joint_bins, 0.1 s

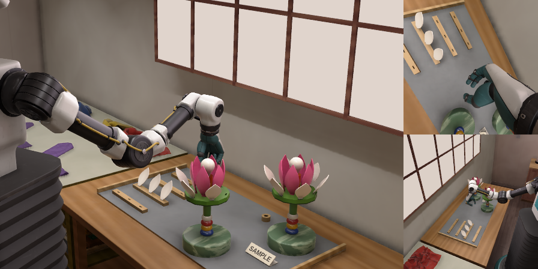R joints 44 19 66 20 -104 -9, 527 -376 170, -50 3 -87, 87 8 -49, 23, tips 15 28 124, 24 66 125, 6 65 125, -10 40 66, -21 39 59. Torso joints 430. Base. Camera -1042 -1186 915, 84 43 -33, 46 -89 1

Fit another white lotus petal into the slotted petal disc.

128 129 128 129 128 128 61 128 128 128 128 128 128 128 128 128 128 128 128 128 128 128 128 136 146 128
